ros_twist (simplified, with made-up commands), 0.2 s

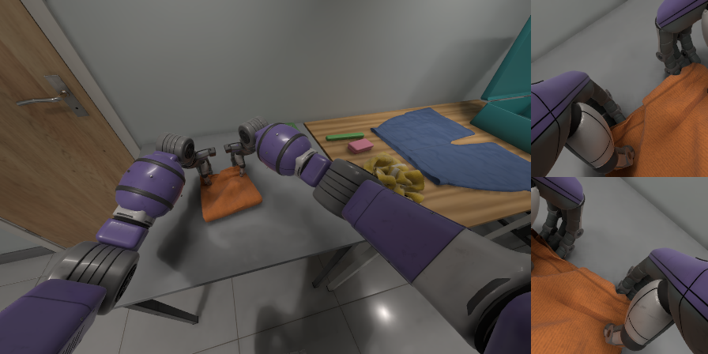R 665 -13 800, -18 6 -98, 94 30 -15, 33, tips 16 26 123, 21 72 125, 4 76 125, -12 74 122. L 647 101 800, -15 -11 -98, -99 -3 15, 29, tips 16 -28 123, 21 -70 125, 4 -74 124, -13 -71 122. Base. Head -11 47. Camera 173 -16 1284, 67 -14 -73, -20 -98 0

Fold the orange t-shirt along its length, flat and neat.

right_twist: {linear: {x: -0.005, y: -0.001, z: 0.000}, angular: {x: -0.02, y: 0.02, z: 0.00}}
right_gripper: {position: 0.026}
right_thumb: {thumb_x: 0.000, thumb_y: 0.000, thumb_z: 0.000}
right_index: {index_x: 0.000, index_y: -0.006, index_z: -0.002}
right_middle: {middle_x: 0.000, middle_y: -0.005, middle_z: -0.003}
right_ring: {ring_x: 0.000, ring_y: -0.012, ring_z: 0.000}
left_twist: {linear: {x: -0.006, y: 0.003, z: 0.000}, angular: {x: 0.01, y: 0.04, z: 0.00}}
left_gripper: {position: 0.029}
left_thumb: {thumb_x: 0.000, thumb_y: 0.011, thumb_z: 0.003}
left_index: {index_x: 0.000, index_y: 0.000, index_z: 0.000}
left_middle: {middle_x: 0.000, middle_y: 0.000, middle_z: 0.000}
left_ring: {ring_x: 0.000, ring_y: 0.000, ring_z: 0.000}
cmd_vel: {linear: {x: 0.000, y: 0.000}, angular: {z: 0.00}}
head: {pan: 0.00, tilt: 0.00}
